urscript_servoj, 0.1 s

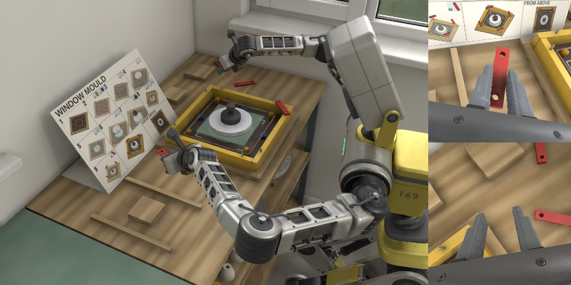R joints 106 58 -99 86 -119 80 65, 585 -435 891, 51 -41 -76, -59 -81 4, 35. L joints 108 46 -106 100 -104 32 32, 595 104 902, 68 -49 -55, -59 -81 0, 19. Torso joints 219. Base. Camera 162 992 1773, 24 -73 -64, -95 -30 -2
servoj([1.8538, 1.0191, -1.7215, 1.5042, -2.0794, 1.3880, 1.1258]) # right
rq_move(175) # right
servoj([1.8862, 0.7984, -1.8480, 1.7476, -1.8177, 0.5582, 0.5527]) # left
rq_move(212) # left
set_torso([0.219])
set_base([0.000, 0.000, 0.0000])

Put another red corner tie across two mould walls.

servoj([1.8053, 1.0343, -1.7201, 1.3677, -2.1235, 1.2761, 1.0701]) # right
rq_move(174) # right
servoj([1.8348, 0.6465, -1.8038, 1.6026, -1.6687, 0.5295, 0.3697]) # left
rq_move(232) # left
set_base([0.000, 0.000, 0.0003])
